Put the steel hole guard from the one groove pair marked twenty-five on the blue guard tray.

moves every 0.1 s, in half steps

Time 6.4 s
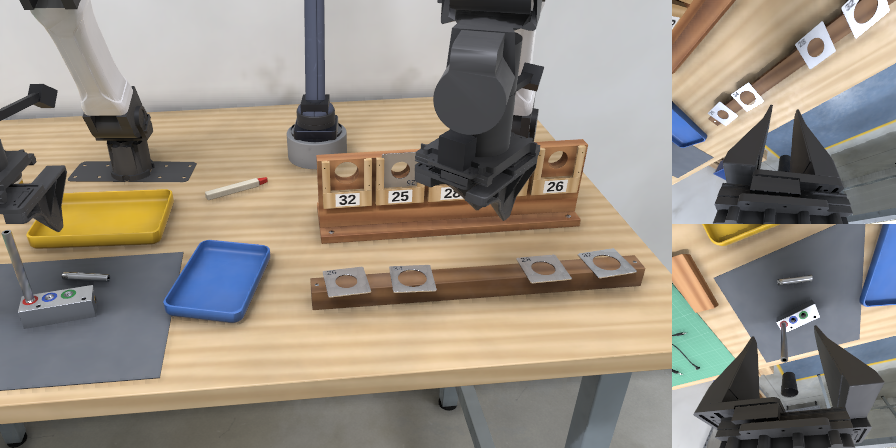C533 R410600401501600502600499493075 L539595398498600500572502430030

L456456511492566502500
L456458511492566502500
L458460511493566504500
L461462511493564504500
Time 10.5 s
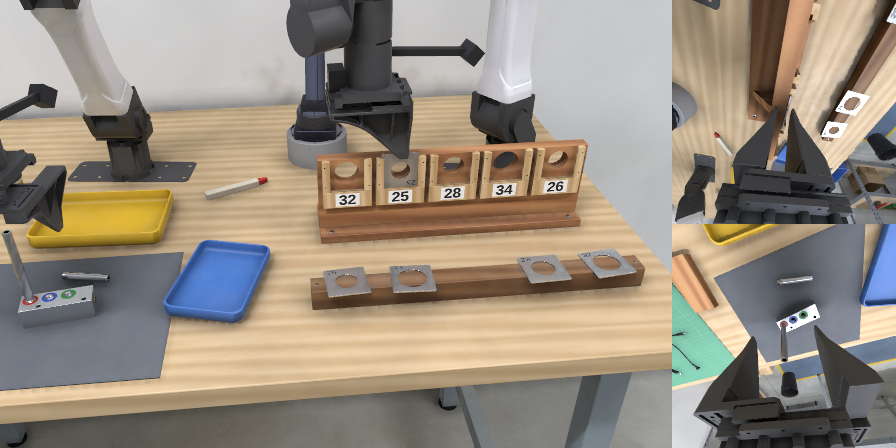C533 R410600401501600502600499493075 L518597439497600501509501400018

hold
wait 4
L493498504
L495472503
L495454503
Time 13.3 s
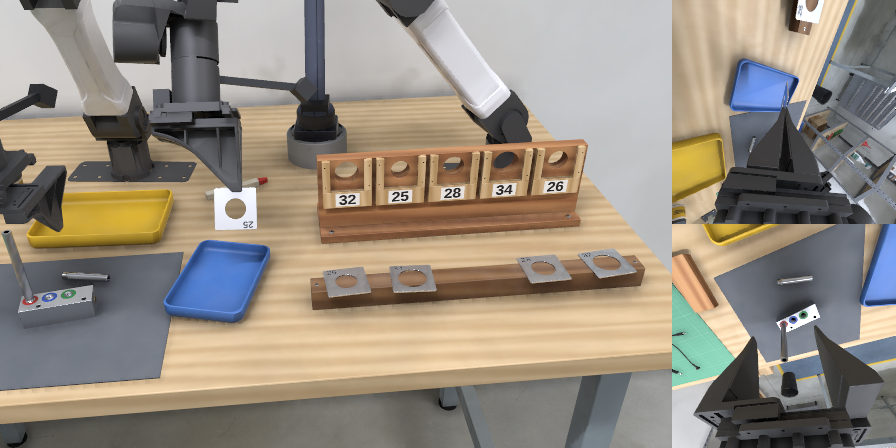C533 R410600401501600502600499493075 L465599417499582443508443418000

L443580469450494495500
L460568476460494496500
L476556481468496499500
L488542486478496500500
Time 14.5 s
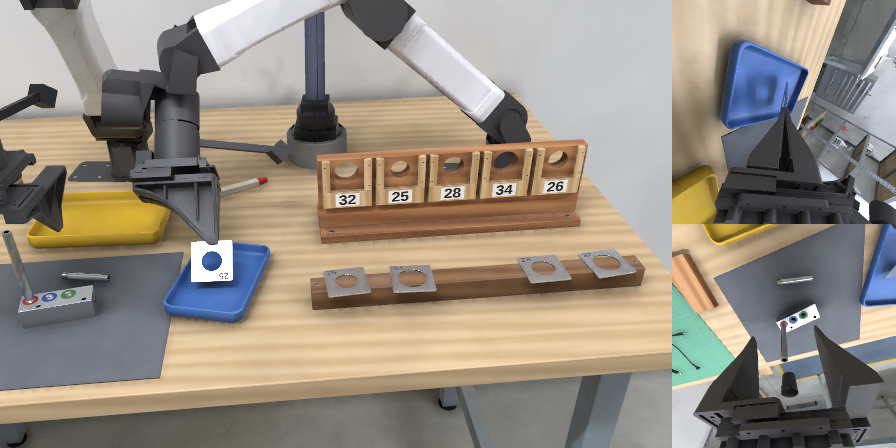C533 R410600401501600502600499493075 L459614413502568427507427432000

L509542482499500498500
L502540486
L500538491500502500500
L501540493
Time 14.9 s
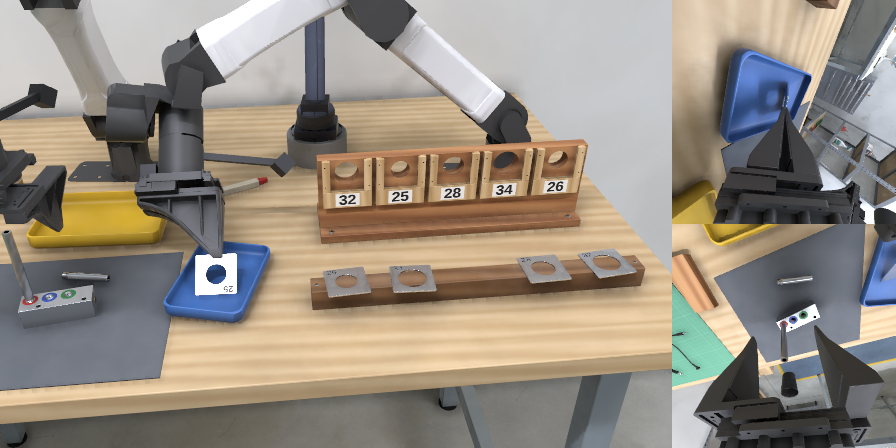C533 R410600401501600502600499493075 L460617411502567426508426433000

L504538495
hold
hold
L504538498507502496512
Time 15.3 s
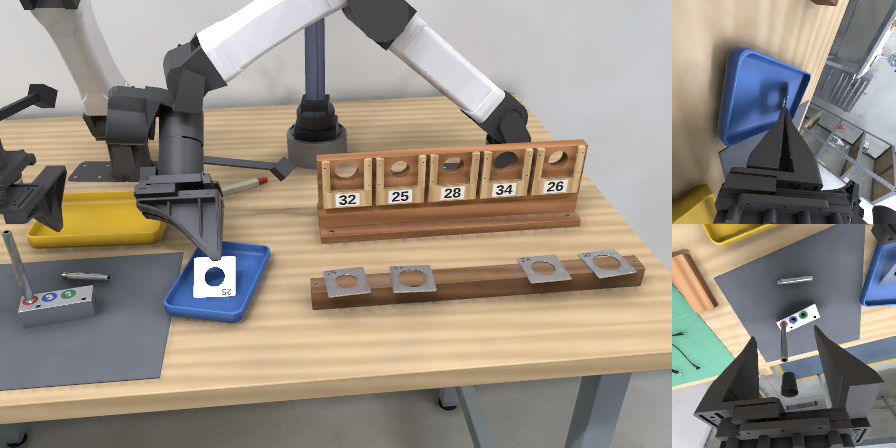C533 R410600401501600502600499493075 L460617410502565424508424435000

L500542496507502496522
L501544493
L502542495
L504526512500500496500
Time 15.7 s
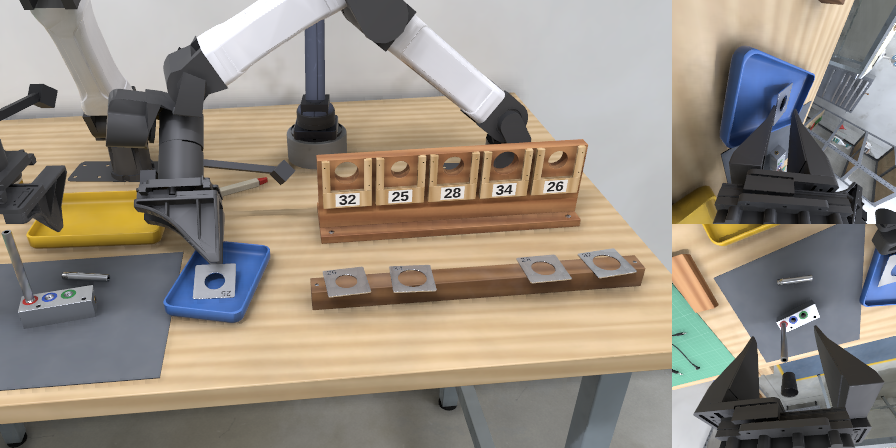C533 R410600401501600502600499493075 L459619410502566425508425434023

L506502529495498496500
L501470536493498499500
L500436534490496503500
L502402521491498500500
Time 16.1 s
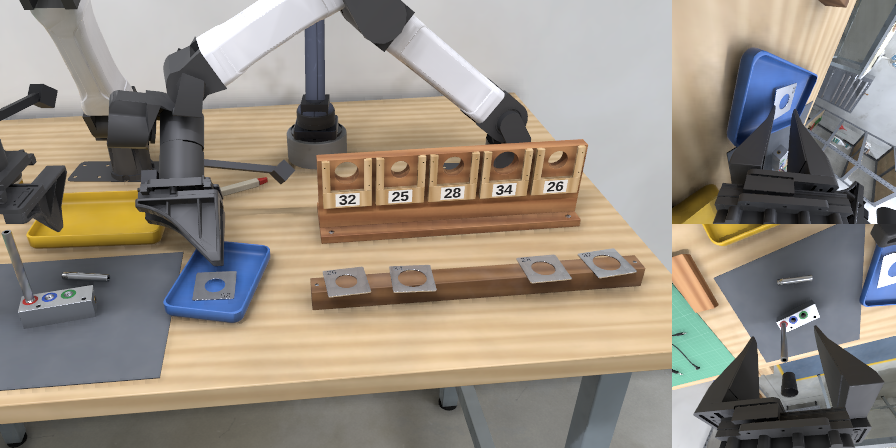C533 R410600401501600502600499493075 L459619413502566425507425434022

L504372503494498501528
L504350487
L510348481496498505540
L517376485497498499527
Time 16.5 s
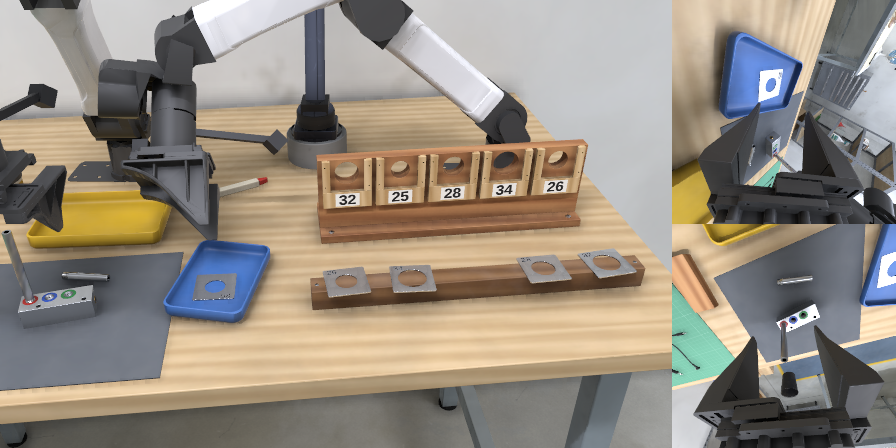C533 R410600401501600502600499493075 L457607414501565424508424435067

L522412486500498491500
L524446490
hold
hold
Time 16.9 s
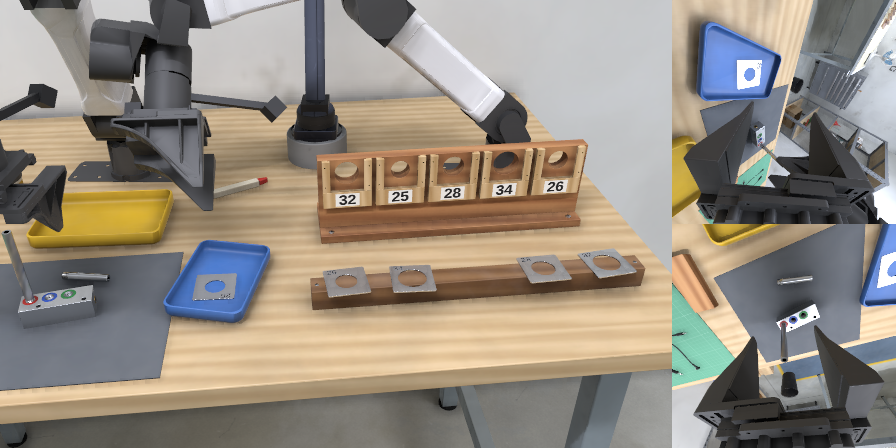C533 R410600401501600502600499493075 L458597413502565424508424435075

L515494494
hold
hold
hold
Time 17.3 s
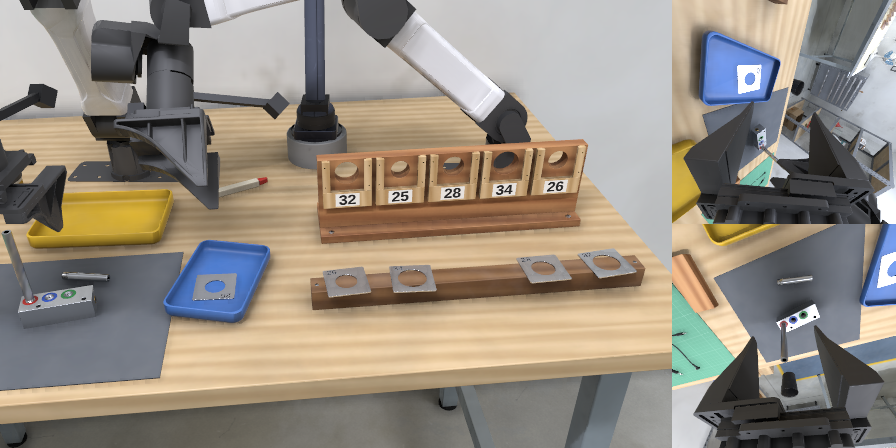C533 R410600401501600502600499493075 L460597413503566425507425434075

hold
hold
hold
hold
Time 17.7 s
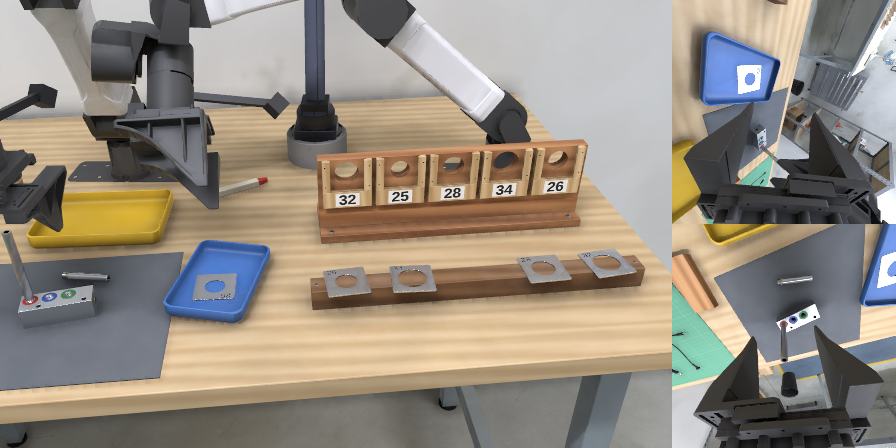C533 R410600401501600502600499493075 L460597413503566425506425434075

hold
hold
hold
hold
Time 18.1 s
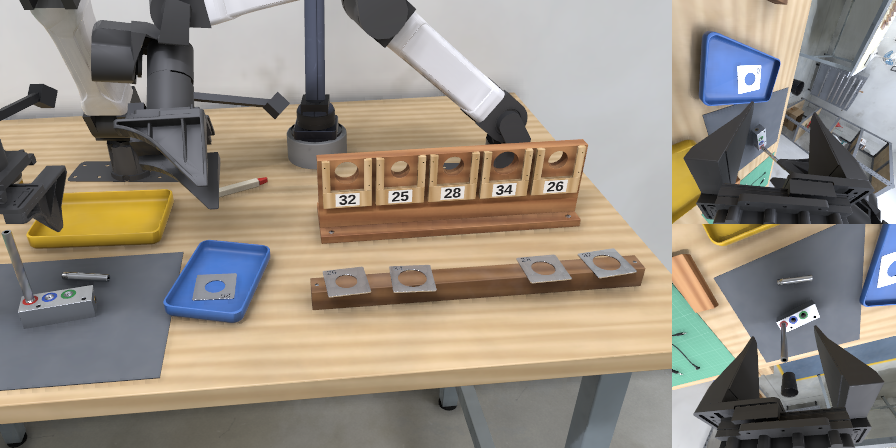C533 R410600401501600502600499493075 L460597413503566425506425434075

done
